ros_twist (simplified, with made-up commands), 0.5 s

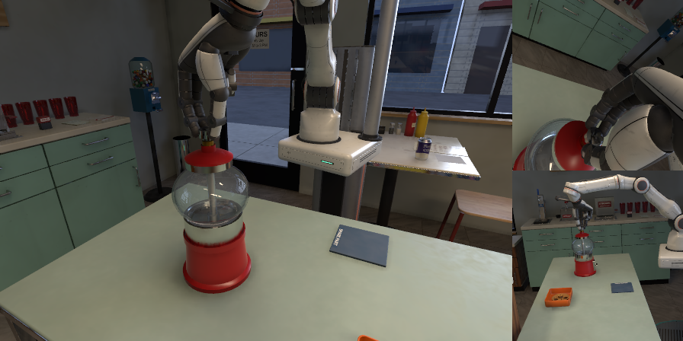R 691 102 329, 1 -1 -100, -15 -99 0, 21, tips 22 45 176, 34 88 177, 9 88 177, -15 61 79, -31 59 72. Base. Camera 1019 505 450, -70 -61 -38, -65 76 -1

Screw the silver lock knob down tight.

twist: {linear: {x: 0.001, y: 0.001, z: 0.000}, angular: {x: 0.01, y: -0.01, z: -0.32}}
gripper: {position: 0.022}
thumb: {thumb_x: -0.004, thumb_y: -0.055, thumb_z: 0.018}
index: {index_x: 0.004, index_y: 0.027, index_z: 0.008}
middle: {middle_x: 0.002, middle_y: 0.027, middle_z: 0.011}
ring: {ring_x: 0.000, ring_y: 0.000, ring_z: 0.000}
little: {little_x: 0.000, little_y: 0.000, little_z: 0.000}
cmd_vel: {linear: {x: 0.000, y: 0.000}, angular: {z: 0.000}}
